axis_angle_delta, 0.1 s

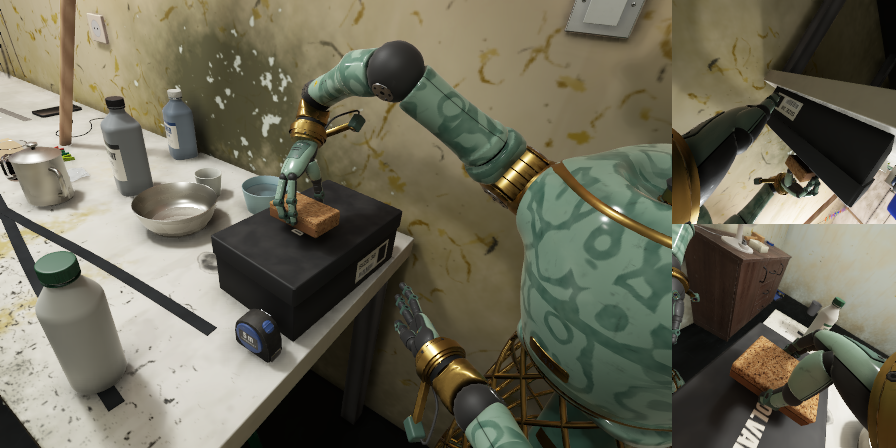R 333 -352 906, -17 27 -95, 84 54 0, 58, tips 13 6 105, 17 78 107, 4 76 105. L 279 -173 830, 62 -78 7, 75 62 23, 24, tips 47 -87 62, 22 -119 83, 4 -128 85. Camera 496 181 1235, -32 -78 -54, -94 34 7

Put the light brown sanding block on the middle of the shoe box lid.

right position: -2.2 -2.1 -0.3; rotation: -0.79 0.35 -0.49 0.9; gripper: 4.3; thumb: -0.1 1.4 -0.1; index: 0.0 -0.2 0.0; middle: 0.0 -0.9 -0.1
left position: 0.0 0.0 0.0; rotation: -0.88 -0.09 -0.47 0.1; gripper: 2.4; thumb: 0.0 0.0 0.0; index: 0.0 -0.2 -0.3; middle: 0.0 0.0 0.0
